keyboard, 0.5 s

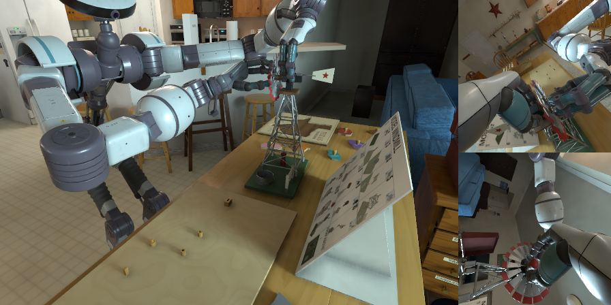R 127 162 897, 90 -1 -44, 35 -58 74, 35, tips 21 30 153, 34 85 155, 9 86 154. L 185 152 867, -2 100 -6, 43 7 90, 21, tips 22 -36 153, 30 -77 155, 6 -78 154. Camera 491, -1 44 90, 100 2 0

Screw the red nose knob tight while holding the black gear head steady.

R> f1 w1 k46 j21 x1 L> x15
